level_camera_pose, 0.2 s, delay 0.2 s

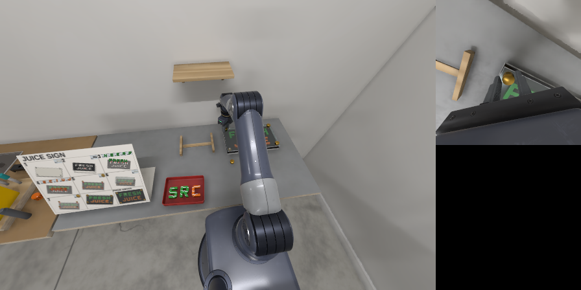R 52 693 677, 1 100 1, 62 -1 79, 32. Base. Head -8 52. Camera 749, 0 79 61, 100 0 0
R513673419501600501562499579032 B500500500 E500500

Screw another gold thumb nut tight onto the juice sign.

R513673419501600500477500597032
